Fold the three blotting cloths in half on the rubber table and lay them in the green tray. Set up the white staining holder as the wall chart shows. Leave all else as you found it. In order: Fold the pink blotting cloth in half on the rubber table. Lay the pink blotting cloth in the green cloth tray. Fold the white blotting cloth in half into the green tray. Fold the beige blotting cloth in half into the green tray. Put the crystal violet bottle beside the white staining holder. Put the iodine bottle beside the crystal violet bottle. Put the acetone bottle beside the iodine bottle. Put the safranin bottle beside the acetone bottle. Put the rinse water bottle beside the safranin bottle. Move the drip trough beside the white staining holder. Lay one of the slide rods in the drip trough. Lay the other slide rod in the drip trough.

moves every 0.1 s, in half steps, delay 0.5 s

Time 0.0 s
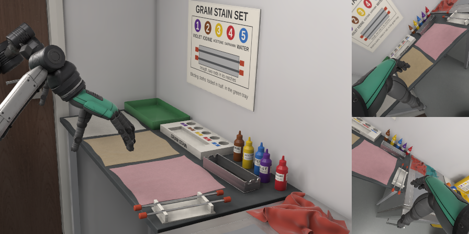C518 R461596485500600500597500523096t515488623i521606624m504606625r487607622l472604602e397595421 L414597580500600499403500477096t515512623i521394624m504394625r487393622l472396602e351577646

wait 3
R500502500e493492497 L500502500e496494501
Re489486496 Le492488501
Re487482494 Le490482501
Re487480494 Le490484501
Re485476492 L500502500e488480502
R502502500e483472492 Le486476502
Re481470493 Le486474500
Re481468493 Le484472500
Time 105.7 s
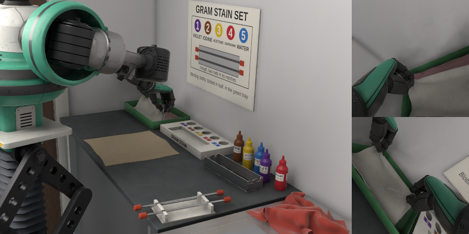C518 R487632671519597515559476577000t518548621i519562626m504552623r488550622l472553609e484566564 L470628716523597511427525436000t515452621i518441626m505446624r488449622l472447609e379590638

hold
R509506505502500498500 L509508505500500498500
R518514510 L520516509502500498500
R524518511502500498500 L526522510502500498500
R524518511 L524520513502500498500
R522514511504500497500 L522518511502500498500
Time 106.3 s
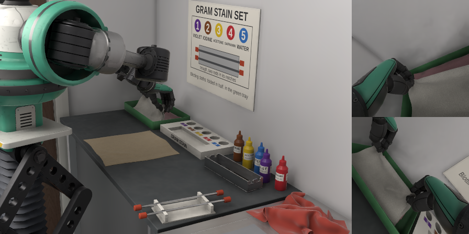C518 R487632671519597515559476577000t518548621i519562626m504552623r488550622l472553609e484566564 L469628716523597512428525436000t515452621i518441626m505446624r488449622l472447609e379590638

R518512510 L520512509501500496500
R517510508 L520512509
R517510508502500498500 L516510510502500498500
R511506504 L511506504
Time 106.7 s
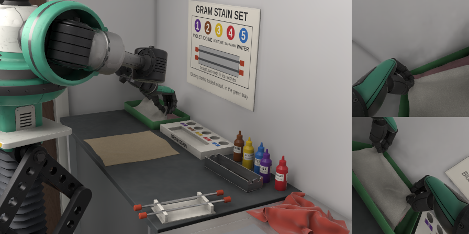C518 R491635672521596516559474577000t518548621i519562626m504552623r488550622l472553609e481567566 L473632717524596512428526436000t515452621i518441626m505446624r488449622l472447609e385587638

hold
hold
L500498500502500500500
hold
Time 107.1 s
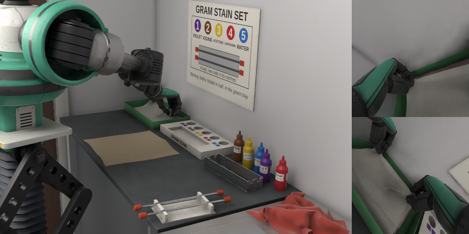C518 R495638674522596518559473576000t518548621i519562626m504552623r488550622l472553609e478569567 L478635720526596512428528436000t515452621i518441626m505446624r488449622l472447609e391582639

hold
R502498502
Rt500515493i501481493m500497499r500502500l500501500 L500498498t502484492i502516494m500505498r500498500l500498500
R502498502t499499500i502490497m500503501r500506500l500505500 Lt501499499i502507497m500499500r500494500l500495500
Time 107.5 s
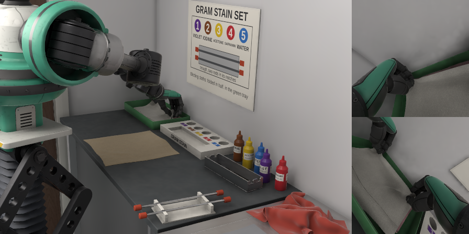C518 R496638675522596518558472576000t518548621i519562626m504552623r488550622l472553609e478569567 L479635720526596513428528436000t515452621i518441626m505446624r488449622l472447609e392582639

R504498501t497488503i502496499m500506502r500508500l501505500 L498498500t499511503i501501499m499496501r500492500l500493500
R504498501t497484504i501499499m500509502r500508500l500506500 L498496500t498515503i500498499m500494501r500492500l500494500
R502496502t496486503i500499499r500504500l500505500 Lt498514503i500499500r500496500l500495500
R502496502t499491501i500504500m500506500r500505500l500506500 Lt499509501i500495501m500495501r500496500l500494500
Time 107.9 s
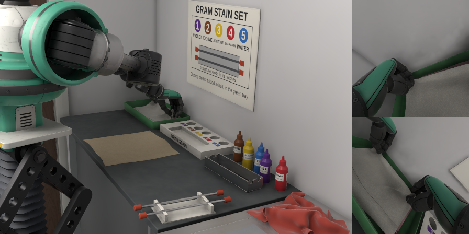C518 R496638675522596518558472576000t518548621i519562626m504552623r488551622l472553609e478569567 L479635720526596514428529436000t516452621i519441626m505446624r488449622l472447609e392582639

R502494502t500498500i500502500m500502500r500502500l500504500 L500496498t500503500i500497500m500498500l500496500
R502486500t500499500i500503500m500502500r500503500l500504500 L500488498t500501500i500497500m500498500r500497500l500497500
R502474500t500499500i500502500r500502500 L500478500m500498500r500498500l500498500
R504466499i500502500m500501500 L498474500t500501500r500498500
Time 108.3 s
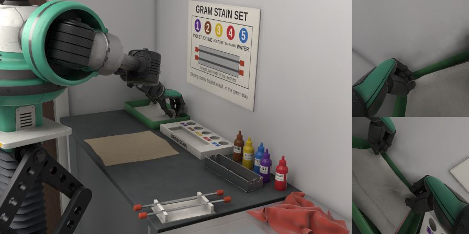C518 R497638675522596518558472576008t515536624i521559625m504559625r488559622l472559609e477569568 L478635720526596514428529436008t515464624i521441625m504441625r488441622l472440609e391582639

R502464502i500502500m500502500r500502500l500501500 L498474500t500501500i500499500m500498500r500498500l500498500
R502464502t500499500 L500474500i500499500
R500466498t500498500i500502500m500502500r500502500l500502500 L500472498t500502500i500498500m500498500r500498500l500498500
R493464481t500497500i500503500m500502500r500502500l500503500 L490466485t500503500i500497500m500498500r500498500l500498500
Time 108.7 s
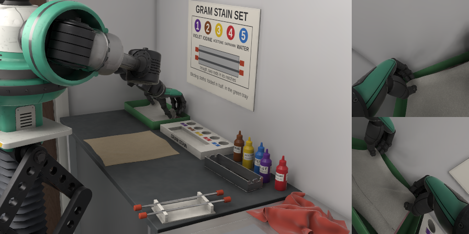C518 R497636676522596518558472576016t515531625i521562625m504563625r488563622l472565609e479567567 L478633720526595514428529436017t515469625i521437625m504438625r488437622l472435609e390583639

R485462464i500502500r500502500 L478460471i500498500
R479458455t500496500i500504500m500504500r500504500l500504500 L470456462t500504500i500496500m500497500r500497500l500496500
R477458453t500498500i500502500m500502500r500502500l500502500 L468454460t500502500i500498500m500498500r500498500l500498500
R477460453t500496500i500504500m500504500r500504500l500504500 L470456462498500500500t500504500i500495500m500495500r500495500l500496500
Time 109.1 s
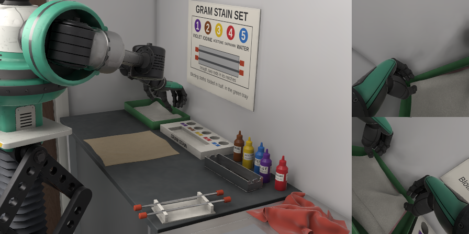C518 R498629676522596518558472576020t515530625i521564625m504565625r488565622l472566609e482564566 L478628720526596514428529436019t515470625i521436625m504436626r488435622l472433609e389583639

R480464456m500503500 L473460466i500497500
R486476472 L483474478
hold
hold
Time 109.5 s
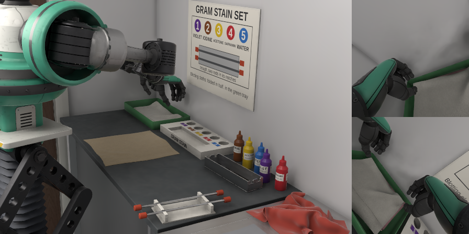C518 R495621669523596519558471576027t514526625i521568625m504568625r487568622l472570609e491559560 L474619714526595514428529437027t515474625i521432625m504433626r488432622l472430609e378590638

L500500500
hold
hold
hold
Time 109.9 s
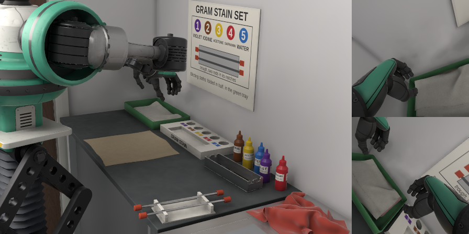C518 R491614662522596519558471576033t514523625i521571625m504571625r487571622l472573609e496557555 L469613708526596514429529436033t514477625i521429625m504428626r488428622l472427609e373593637

hold
R502512512500500502500 L503512508500500502500
R501526522499500504500 L506526513501500504500
R502534528499498504500 L506534515501498506500
R504532528501498504500 L506534515501498506500
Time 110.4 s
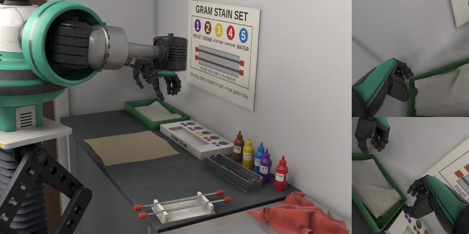C518 R491614662522596518559472576033t514523625i521571625m504571625r487572622l472573609e496557555 L469613708526596513428528436033t514477625i521429625m504428626r488428622l472427609e373593637

R504532528501500504500 L506532515501500504500
R502532526501500506500 L506532515501500506500
R500530526501500506500 L504532516501500506500
R502530526501500504500 L506532515501500506500
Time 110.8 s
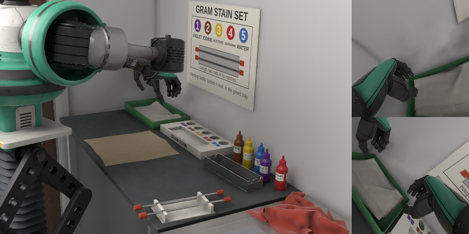C518 R491619666520596518559474577033t514523625i521571625m504571625r487572622l472573609e493559558 L470617711524596513428527436034t514477625i521429625m504428626r488428622l472427609e375592638

R502532528499500504500 L506532515501500504500
R504532526499500504500 L506532515503498504500
R502528516 L503528510503498504500
R501526506 L500526502
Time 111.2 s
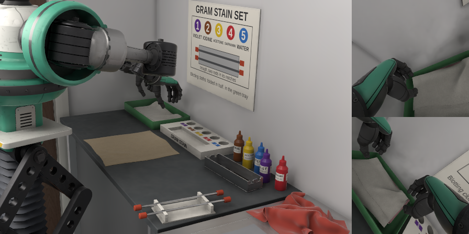C518 R492625671517597518559476577033t514523625i521571625m504571625r487572622l472573609e489561562 L471623713520597514427524436034t514477625i521429625m504428626r488428622l472427609e378591638

R500526500502500500500 L498524500
R498524498 L500524498
R500516500 L500518500
R500510500 L500512500
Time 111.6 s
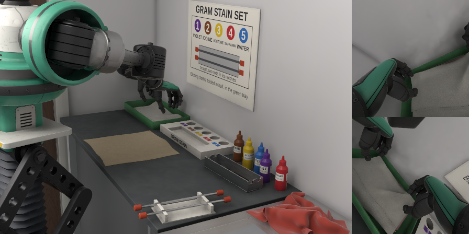C518 R492632676513598516560479577033t514523625i521571625m504571625r487572622l472573609e480565567 L472631717517598514427522436034t514477625i521429625m504428626r488428622l472427609e384588638

R500508500 L500506500
R500506500 L500504498
L500502498
R500500498
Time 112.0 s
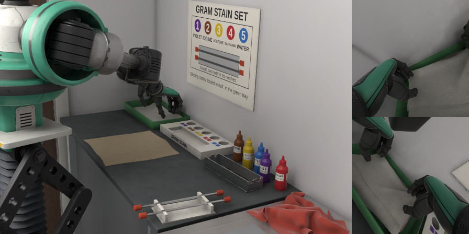C518 R492637676513598517560478577033t514523625i521571625m504571625r487572622l472573609e477568568 L472636717516598515427522436034t514477625i521429625m504428626r488428622l472427609e385588637

hold
hold
R500502500 L500502500
R500506500
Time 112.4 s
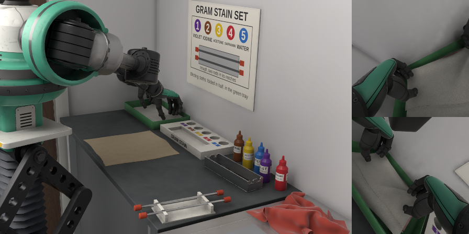C518 R492639676513598517560478577033t514523625i521571625m504571625r487572622l472573609e476568568 L472637717516598515427522436034t514477625i521429625m504428626r488428622l472427609e385588637

L500502500
hold
hold
hold
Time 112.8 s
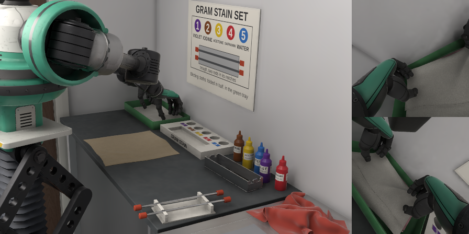C518 R492639676514598517560478577033t514523625i521571625m504571625r487572622l472573609e476568568 L472637717516598515427522436034t514477625i521429625m504428626r488428622l472427609e385588637

R500500500 L500500500
R500502500 L500502500
R496502499 L498502498
R495500497 L495500497
R495498497t501499500 L493500497t501501500
R495500497 L493500497
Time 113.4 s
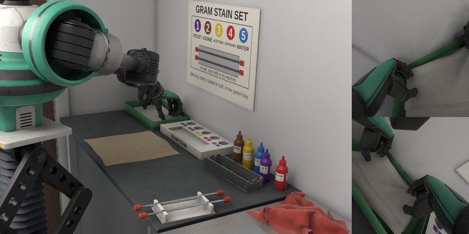C518 R492640676514598517560478577033t514523625i521571625m504571625r487572622l472573609e476569568 L472638717516598515427522436034t514477625i521429625m504428626r488428622l472427609e385588637

R493500497 L493500497
R493500497 L493500497
hold
hold
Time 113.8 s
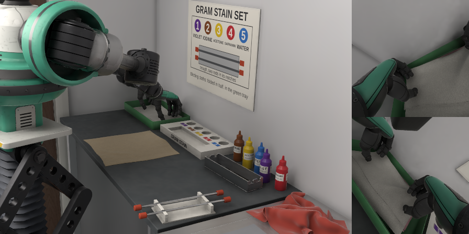C518 R492640676514598517560478577033t515523625i521571625m504571625r487572622l472573609e476569568 L471638717516598515427522436033t515477624i521429625m504428626r488428622l472427609e384589637

Lt500502500
Rt500499500
hold
L502500500
